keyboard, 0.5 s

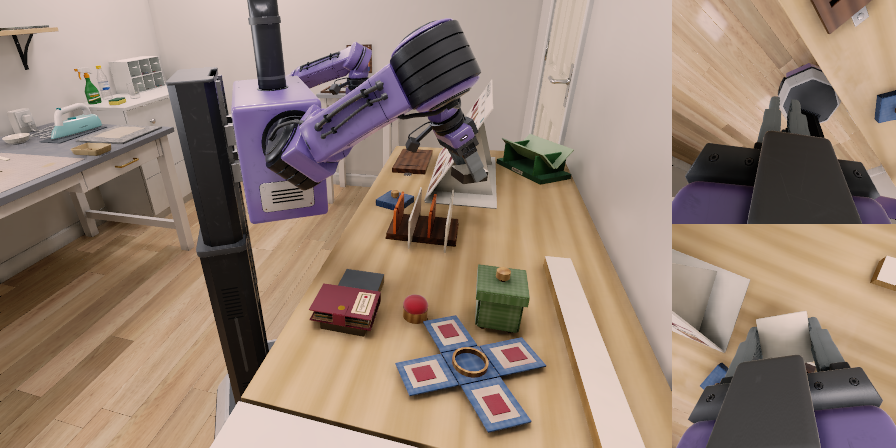R 292 347 891, 49 87 12, 23 0 -97, 60. L 58 351 1328, 0 100 0, 38 0 -93, 13. Base. Camera 1303, -2 47 88, 100 5 0

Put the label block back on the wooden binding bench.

R> d109 f24 s18 e16 x10
